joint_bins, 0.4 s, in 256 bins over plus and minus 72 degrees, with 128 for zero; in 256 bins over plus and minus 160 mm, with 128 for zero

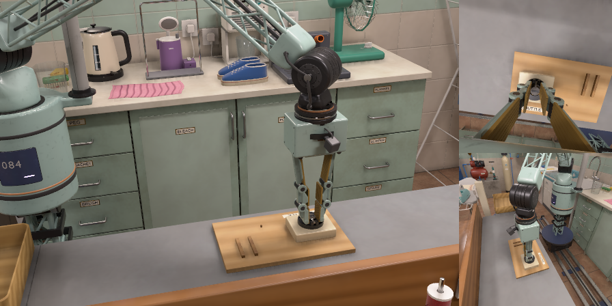R joints -50 61 66 0 53 49, 673 757 72, 0 0 -100, 2 -100 0, 23. Torso joints 153. Base. Camera 1634 392 707, -89 16 -43, 20 98 -4

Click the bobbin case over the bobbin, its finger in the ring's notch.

128 127 128 128 129 128 0 128 128 128 128
